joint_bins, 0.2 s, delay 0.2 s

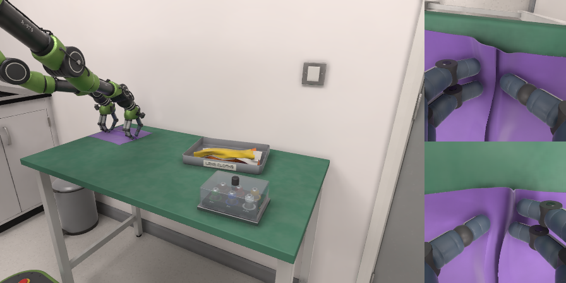R joints -18 46 22 -19 -32 -152, 722 -35 15, -1 0 -100, -100 -4 1, 20, tips 0 -13 141, 12 28 145, -12 19 144. L joints -7 37 40 -10 -39 -165, 723 154 14, -2 0 -100, 100 5 -2, 16, tips 0 13 141, 12 -22 144, -12 -18 144. Torso joints 689. Base. Camera -198 -1064 469, 80 49 -35, 52 -85 0

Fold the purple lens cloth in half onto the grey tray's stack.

128 128 127 128 128 128 30 128 126 129 128 130 128 128 129 129 128 128 128 128 128 128 48 128 133 130 128 124 129 128 124 130 128 128 128 128
